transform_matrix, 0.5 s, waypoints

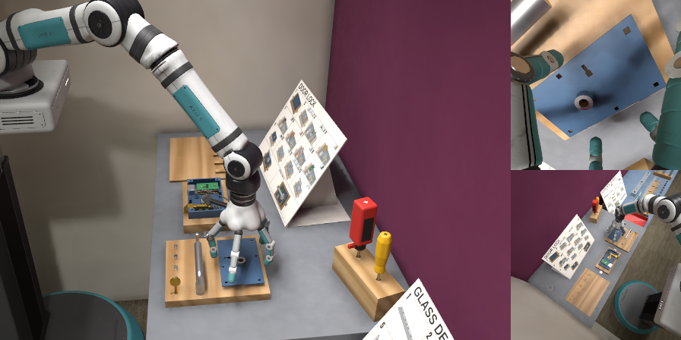R 600 -345 879, 0 0 -100, 100 -3 0, 119, tips 0 -67 146, 113 -37 129, 40 55 147, -40 55 147, -113 -37 129. Base. Camera 452 -1350 1713, 15 85 -51, 99 -16 2
matrix: 0.032 0.999 -0.002 0.600 0.999 -0.032 -0.003 -0.345 -0.003 -0.002 -1.000 0.879; gripper: 0.119; thumb: 0.000 -0.067 0.146; index: 0.113 -0.037 0.129; middle: 0.040 0.055 0.147; ring: -0.040 0.055 0.147; little: -0.113 -0.037 0.129
base: 0.000 0.000 0.000

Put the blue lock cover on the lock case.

matrix: 0.031 0.999 0.003 0.599 1.000 -0.031 -0.003 -0.346 -0.002 0.003 -1.000 0.856; thumb: 0.000 -0.068 0.146; middle: 0.040 0.055 0.146; ring: -0.040 0.055 0.146
